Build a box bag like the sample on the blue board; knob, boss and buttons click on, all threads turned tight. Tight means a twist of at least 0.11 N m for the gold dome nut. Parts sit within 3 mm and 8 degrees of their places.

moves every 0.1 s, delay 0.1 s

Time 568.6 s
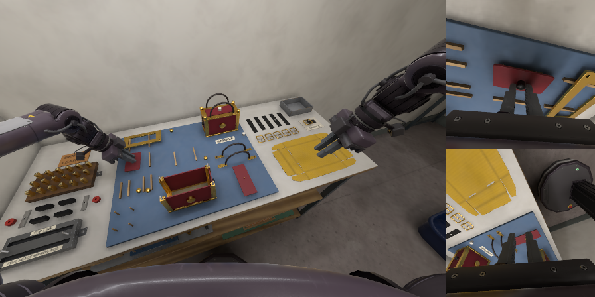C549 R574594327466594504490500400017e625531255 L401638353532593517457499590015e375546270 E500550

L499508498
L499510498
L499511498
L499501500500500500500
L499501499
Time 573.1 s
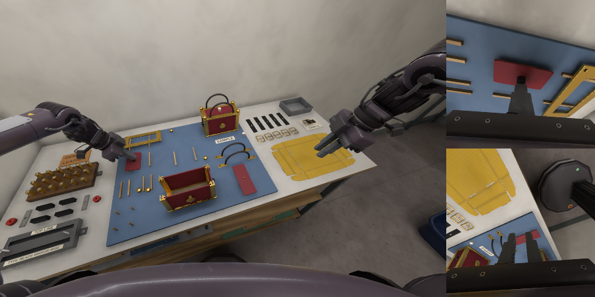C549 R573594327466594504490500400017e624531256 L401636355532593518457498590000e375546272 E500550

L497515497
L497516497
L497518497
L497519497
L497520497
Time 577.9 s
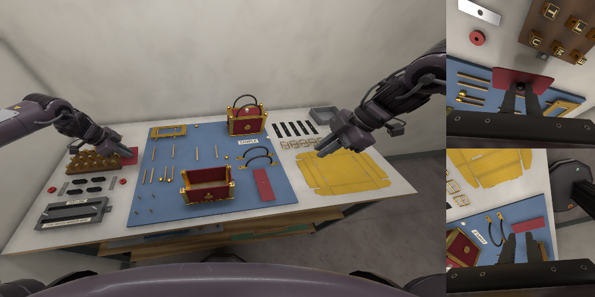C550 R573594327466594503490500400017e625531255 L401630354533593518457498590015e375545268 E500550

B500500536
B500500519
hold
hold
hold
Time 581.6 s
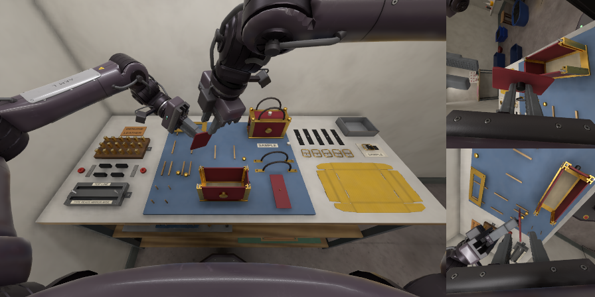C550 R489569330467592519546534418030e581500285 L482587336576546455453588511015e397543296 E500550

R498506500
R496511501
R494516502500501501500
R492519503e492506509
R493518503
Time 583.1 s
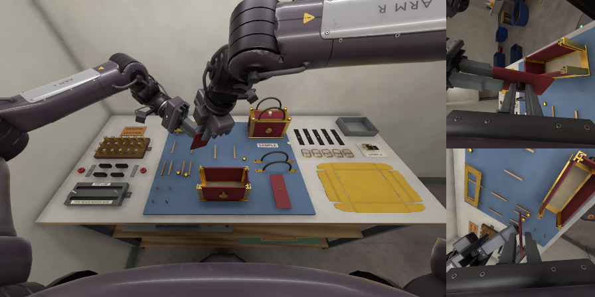C550 R484580332466592520545534418007e577504290 L482587336576546455453588511015e397543295 E500550

hold
L501499498
R501499498500500500500
hold
hold
L501499498500500500511
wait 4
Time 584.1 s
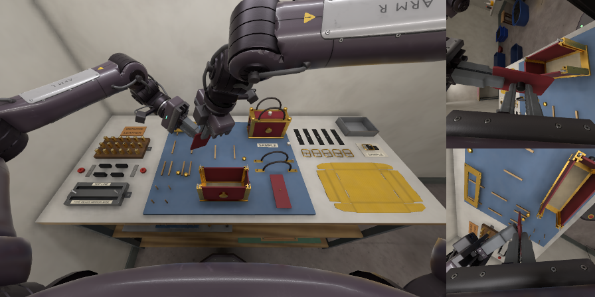C550 R484580332466592519545534417003e578504290 L482587336577546455454588511022e397543295 E500550

hold
hold
hold
L497497501
L491493504501500500500
L482491506504501500500e502477498
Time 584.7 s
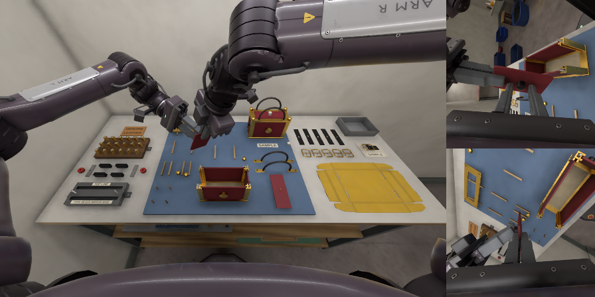C550 R484580332466592519545534417003e577504290 L480586338576546455454588511026e397541295 E500550

L474492506508502501500e500471494
R500500497501497498500 L468497499516505502500
R499501495501493496500 L466504492524508503500
R498501491501487493500 L464508489528511504500
R497502488502481490500 L463509488528512505500
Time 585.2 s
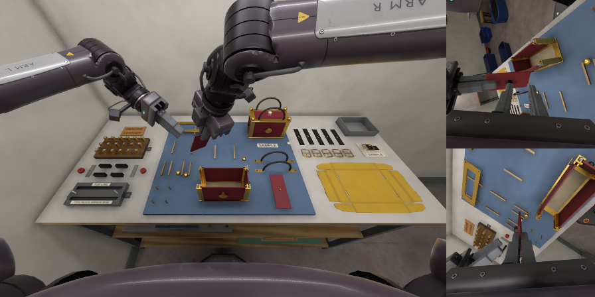C550 R484581331469593518553533422003e576503290 L464585338571560464454579541026e392531288 E500550

R496504486503475487500 L463508488528514506500
R495505484502470485500e466485494 L463508489527515507500
R495504483500468486500e463485491 L463508489526516509500
R496504483498468486500 L463508489525517510500
R497505483497469488500 L464507489523518511500
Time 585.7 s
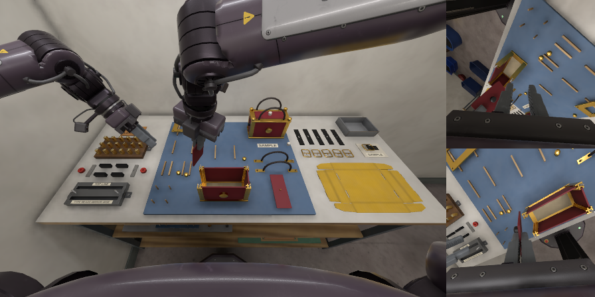C549 R481584322489599506594512468003e557494286 L441591332552584486467535588026e379526268 E500550

R497506485497472490500 L466507490521518511500
R499510490498480493500 L471505491518516510500
R500514494498489496500 L477504493514513509500
R501512497 L485502495509509506500
R501508499 L492501497504505504500
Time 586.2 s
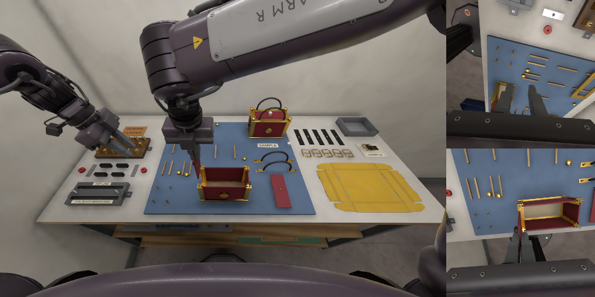C549 R480589318500600500600500499003e547494285 L426594328537593502489503599026e374530259 E500550

R501504499 L497500498502502502500
hold
hold
R501499498
hold
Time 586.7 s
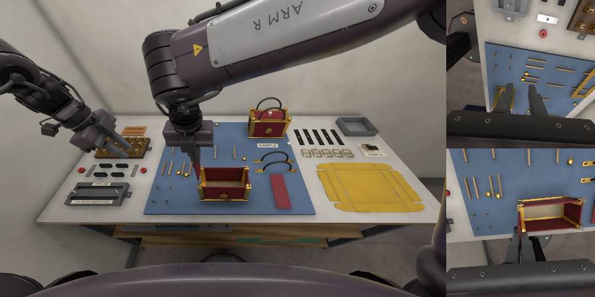C549 R479591318500600500600500499003e547495286 L425594328535594503492500600026e373531256 E500550

R501501499
R501502499
R501503498
R502504498500499500500
R501504498
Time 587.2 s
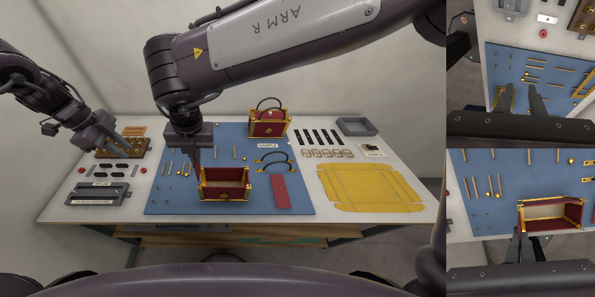C549 R479592318500600500600500499003e547495286 L425594328535594503492500600026e373531256 E500550

R501505498
R501505498
R502505498
R502504498
R501504499
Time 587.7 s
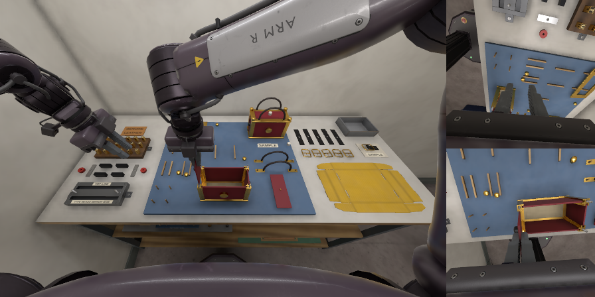C549 R480595317500600500600500500003e546496287 L425594328535594503492500600026e373531256 E500550

R501505499
R501505499
R501503499
R501502499
hold
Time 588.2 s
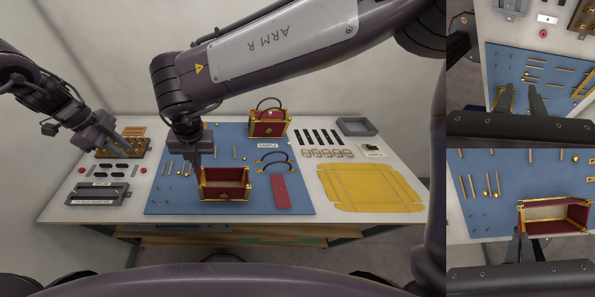C549 R479598317500600500600500500003e546498289 L425594328535594503492500600026e373531256 E500550

hold
hold
R502502499
R502505499
R501510499
R501515499
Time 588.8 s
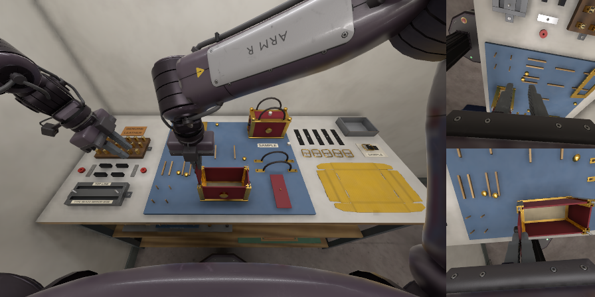C549 R479601318500600500600500500003e545499290 L425594328535594503492500600026e373531256 E500550

R501520498
R501525498e492511508
R501527499e491512508
R501526499
R501522499
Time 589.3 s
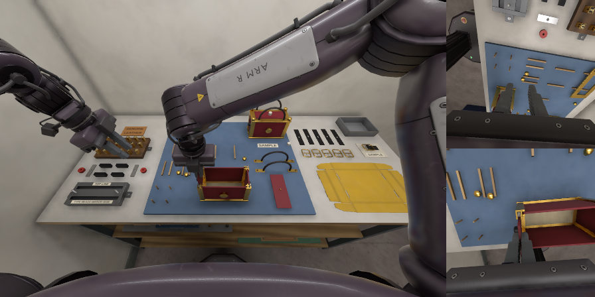C549 R480614317500600500600500500003e542505294 L425594328535594503492500600026e373531256 E500550

R501517499
R501511499
R501506499
hold
R501500499500500500514
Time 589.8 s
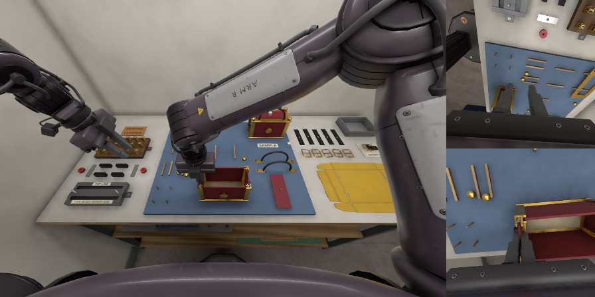C549 R479620317500600500600500500003e541508296 L425594328535594503492500600026e373531256 E500550

hold
hold
hold
hold
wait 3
R501493498
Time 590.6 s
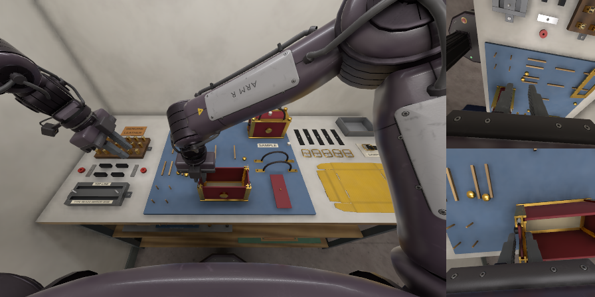C549 R479620317500600500600500500017e541508296 L425594328535594503492500600026e373531256 E500550

R501486499
R502477499
R501468499
R501463499
R501464499e505483486
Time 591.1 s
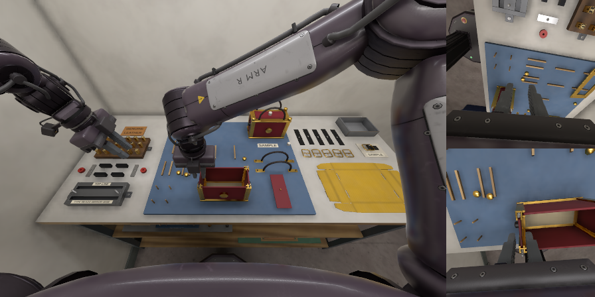C549 R480609317500600500600500500017e544502292 L425594328535594503492500600026e373531256 E500550

R501477499
hold
R501499499
hold
B500500499
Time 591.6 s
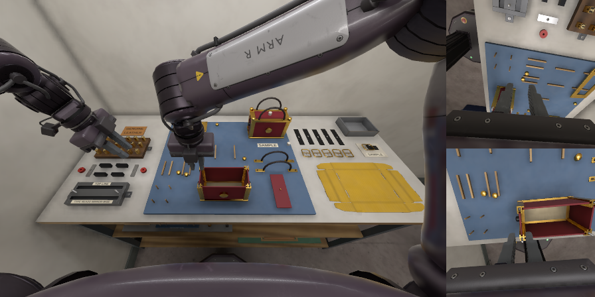C549 R479601318500600500600500500017e545499289 L425594328535594503492500600026e373531257 E500550

B500500492
B500500480
L502499499 B500500466
B500499454
B500499444
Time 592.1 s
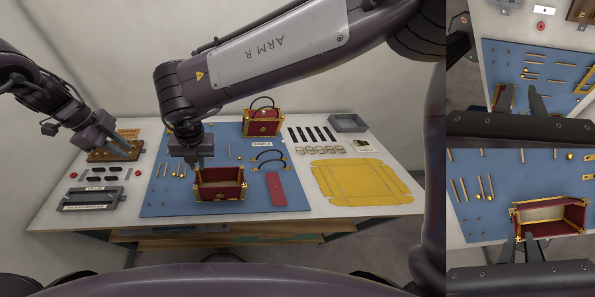C549 R480601318501600500600499500017e546499290 L425594328535594503491500600026e374531257 E500550

B499499436
B499499430
B500499428
B500499429
B499499433
